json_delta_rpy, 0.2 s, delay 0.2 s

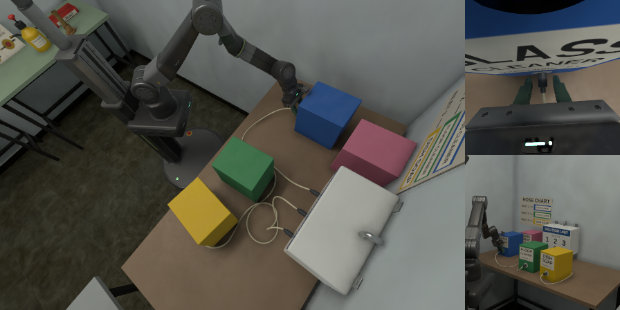R 751 26 57, 39 -23 -89, -50 -87 0, 38. Base. Camera 673 -610 946, -21 39 -90, 97 15 -17

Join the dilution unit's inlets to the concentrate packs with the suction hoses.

{"arm": {"position": {"x": -8.9, "y": 4.7, "z": 19.9}}}
